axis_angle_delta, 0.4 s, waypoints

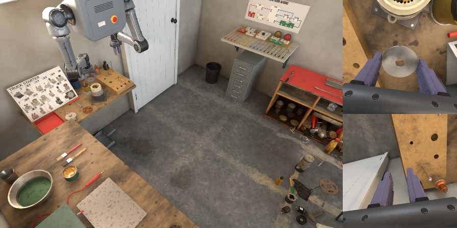R 250 -265 277, 0 0 -100, 6 100 0, 28. L 286 43 139, 1 -1 -100, 40 91 0, 66. Base. Camera -1250 753 1266, 45 -54 -72, -76 -65 1

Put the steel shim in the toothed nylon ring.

right position: 0.0 0.0 0.0; rotation: -0.70 -0.71 -0.05 0.1
left position: -8.0 2.4 4.5; rotation: -0.02 0.06 -1.00 7.4; gripper: 6.4
base: 0.0 0.0 0.0
